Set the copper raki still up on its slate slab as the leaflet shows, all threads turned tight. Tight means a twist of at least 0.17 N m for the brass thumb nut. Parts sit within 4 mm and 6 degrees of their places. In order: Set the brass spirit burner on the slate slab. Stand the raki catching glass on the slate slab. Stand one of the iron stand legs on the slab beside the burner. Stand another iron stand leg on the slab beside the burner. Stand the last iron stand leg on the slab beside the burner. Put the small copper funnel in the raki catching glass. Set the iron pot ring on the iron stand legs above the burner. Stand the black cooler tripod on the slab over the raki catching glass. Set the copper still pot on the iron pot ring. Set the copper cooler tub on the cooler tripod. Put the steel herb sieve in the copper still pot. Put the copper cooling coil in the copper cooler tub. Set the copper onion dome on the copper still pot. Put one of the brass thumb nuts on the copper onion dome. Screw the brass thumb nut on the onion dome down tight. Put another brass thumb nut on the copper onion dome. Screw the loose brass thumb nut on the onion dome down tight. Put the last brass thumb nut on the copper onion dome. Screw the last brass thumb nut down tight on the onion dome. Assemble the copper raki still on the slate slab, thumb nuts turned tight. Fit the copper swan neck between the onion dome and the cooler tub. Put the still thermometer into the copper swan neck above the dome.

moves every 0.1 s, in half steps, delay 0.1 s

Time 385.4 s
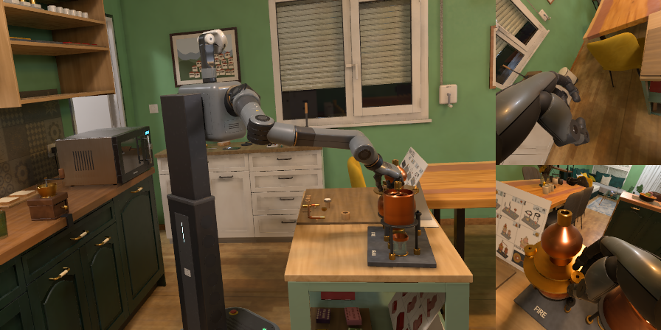C510 R615608662502591542600500494027t517525624i525568625m506569624r487540567e504543654 L489568906500600499418499442017t517477608i526431609m506456575r487460567e411575856

R500498500501520502500t501519495i499491498m500492498r500500498
R501496502501534502500t500501500i500498500m500497500r500500501e476490494
R499494503500548500500t501511497i500495498m500496498r500500499e464514500
R499494503499558498500t503518494i499491497m500493497r500500497
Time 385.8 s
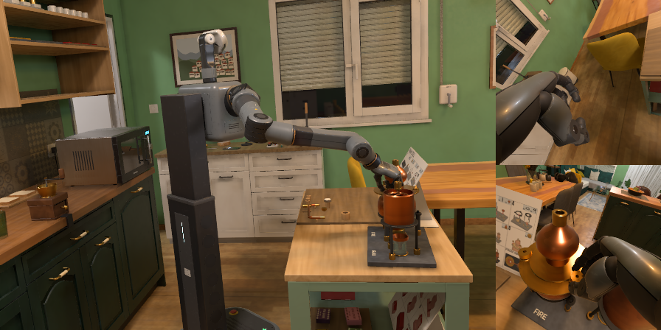C510 R615608661507591542598502479018t516530623i525564625m506565624r487540566e501542653 L489568906500600499418499442017t517477608i526431609m506456575r487460567e411575856

R499494503499562498500t503518494m500494497r500500497
R499494503499572498500t503516495i499492498m500495498r500500497
R497496503500588500500r500500497
R496496506500600500500t504515496
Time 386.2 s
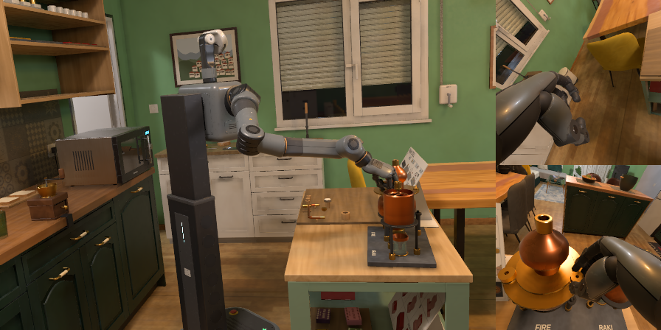C510 R615608662524591533579502438017t516531623i525564624m506564623r487540563e493555658 L489568906500600499418499442017t517477608i526431609m506456575r487460567e411575856

R495496510499606498500t504514496m500495499r500500497
R497498510498606501500t503513497i499493498m500496499r500500497e574570575
R501502508498606501500t503511497i499494498e598550577
R502502506498584501500t503509498m500497499r500501498e587530564
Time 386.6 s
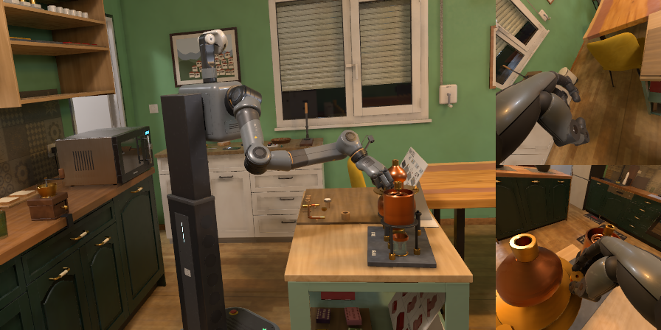C510 R615608663541591507516501401017t516531623i525564625m506564624r487540560e501574674 L489568906500600499418499442017t517477608i526431609m506456575r487460567e411575856

R501502504501542502500t503507498i500496499m500498499r500501498
R501502502501512502500t503506498
Rt503505499r500501499
Rt502508498i499494498m500497499r500502499
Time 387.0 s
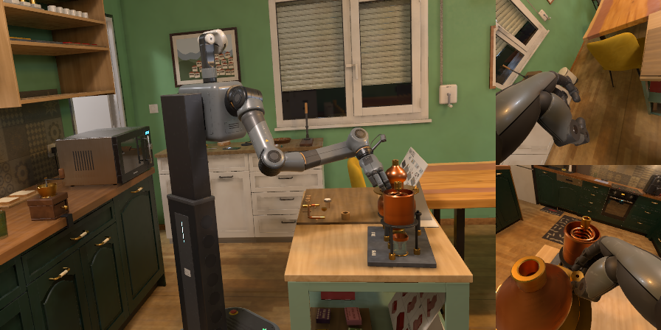C510 R615608663541591491478500403018t516531623i525565625m506565624r487541557e513578682 L490568907500600499418499442017t517477608i526431609m506456575r487460567e411575856

R499502498501498502500t501504499i500497499m500498500r500501500
R499502498501496502500t499500500i500501500m500501500r500499500
R499500496500486500500t500499500
R499500496500470500500t500499500i500502500m500502500
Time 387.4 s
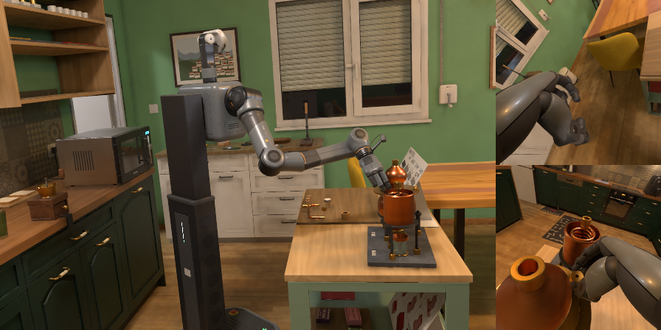C510 R615608663540591491479500402019t517530623i525565625m506565624r486542557e512578682 L489568906500600499418499442017t517477608i526431609m506456575r487460567e411575856

R498500494500444500500t500498500i500502500m500503500
R499498492500418500500i500502500e423460435
R499496492502402499500i500502500m500502500e421438424
R501498491502396499500m500499500e436422425
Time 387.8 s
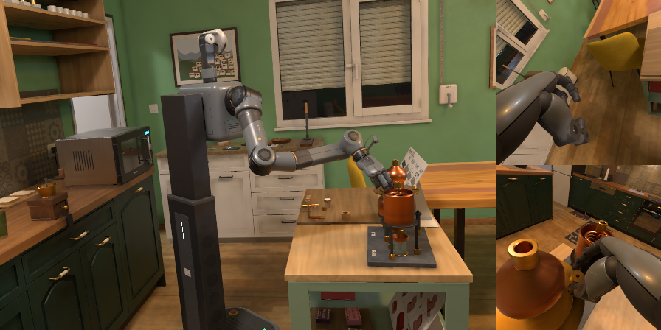C510 R615609663540591508518500402024t517527623i525567625m506568624r487541557e501574674 L489568906500600499418499442017t517477608i526431609m506456575r487460567e411575856

R504496492501400497500t500499500m500499500r500500502e464412430
R506494493499412498500r500499504
R509494497500422500500t500499500r500499505
R508496497502428499500t500499500m500501501r500499505e533418462
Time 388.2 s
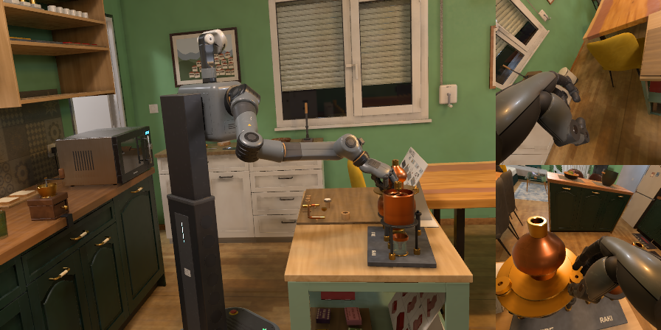C510 R615608662525591533578501437025t516527623i525569625m506567624r487541558e493556659 L489568906500600499418499442017t517477608i526431609m506456575r487460567e411575856

R503502497502432499500t500499500e540446481
R502504495500436500500r500500502
R501502497499450498500r500500502
R503498501501474497500r500500502
